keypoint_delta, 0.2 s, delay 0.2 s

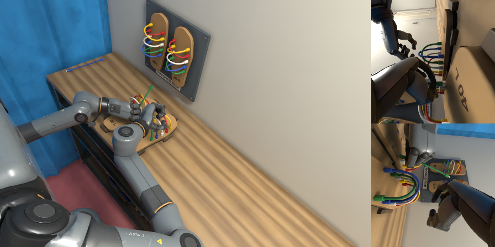R 19 641 569, 78 50 38, -25 -31 92, 8, tips 17 29 107, 26 64 109, 6 44 75, -13 41 67. L -91 726 665, 61 50 62, -79 31 53, 0, tips 18 -37 108, 24 -51 109, 6 -45 63, -14 -43 57. Base. Camera 779, 12 75 65, 99 -15 0

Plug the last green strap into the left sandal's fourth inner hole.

R500500500501502496499499504t500500500i500500500m500500500r500499500 L498505500500501500500501500t502483490i499516488m500500499r500500500 B500500500
